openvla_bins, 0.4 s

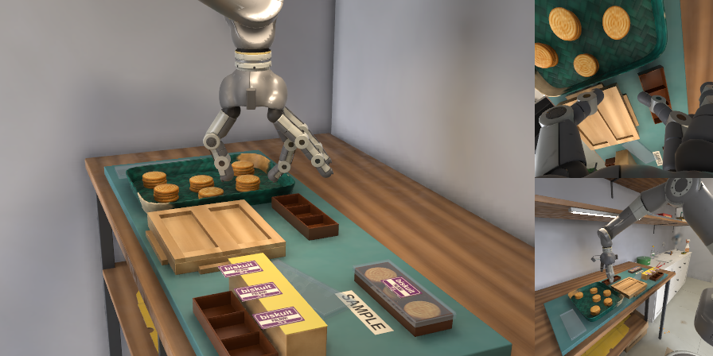R -23 -15 1175, 0 94 33, 100 1 -4, 58, tips 0 -47 176, 30 122 159, 0 34 177, -30 122 159. Base. Camera 467, 0 -95 -33

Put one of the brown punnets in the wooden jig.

160 139 117 128 229 164 107 128 129 128 128 129 128 128 128 128 128 129 128 128 128 128
